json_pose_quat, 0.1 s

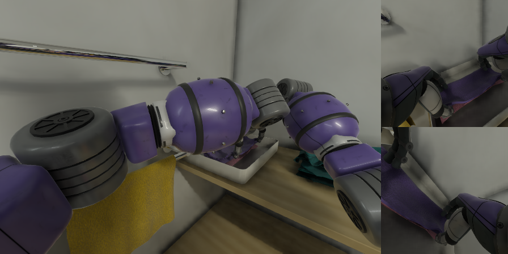R 756 -227 1206, 36 -18 -91, 75 64 17, 44, tips 15 17 125, 24 76 126, 6 76 125, -10 40 66. L 623 -108 1206, 37 -18 -91, -75 -64 -18, 44, tips 15 -17 125, 24 -76 125, 6 -77 125, -10 -40 66. Base. Head 0 15. Camera 166 0 1397, 97 0 -26, 0 -100 0
{"right": {"position": [0.756, -0.227, 1.206], "rotation": [0.207, 0.425, 0.881, -0.002], "gripper": 0.044, "thumb": [0.015, 0.017, 0.125], "index": [0.024, 0.076, 0.126], "middle": [0.006, 0.076, 0.125], "ring": [-0.010, 0.040, 0.066]}, "left": {"position": [0.623, -0.108, 1.206], "rotation": [0.001, -0.881, 0.424, -0.209], "gripper": 0.044, "thumb": [0.015, -0.017, 0.125], "index": [0.024, -0.076, 0.125], "middle": [0.006, -0.077, 0.125], "ring": [-0.010, -0.040, 0.066]}, "base": [0.000, 0.000, 0.000], "head": [0.000, 0.262]}

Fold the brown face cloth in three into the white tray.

{"right": {"position": [0.752, -0.232, 1.209], "rotation": [0.208, 0.426, 0.881, 0.001], "gripper": 0.045, "middle": [0.007, 0.076, 0.125], "ring": [-0.010, 0.041, 0.065]}, "left": {"position": [0.620, -0.112, 1.210], "thumb": [0.015, -0.017, 0.124], "index": [0.024, -0.077, 0.125], "ring": [-0.010, -0.041, 0.066]}, "head": [0.001, 0.264]}
